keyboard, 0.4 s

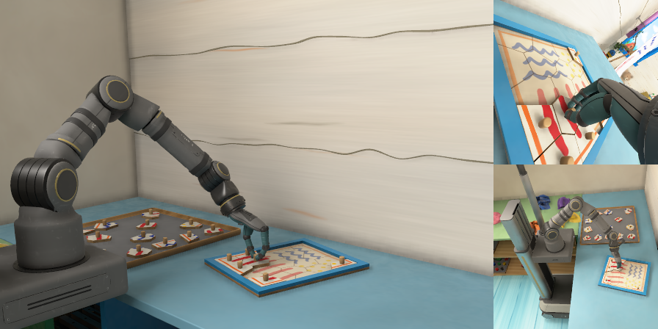R 9 437 1338, 1 100 -4, 85 -3 -53, 5, tips 13 30 104, 18 48 105, 4 48 105. Base. Camera 1228, -1 16 99, 100 3 0

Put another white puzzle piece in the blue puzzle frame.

> z19 thumb -1 -18 0 index -1 7 0 middle 0 12 1
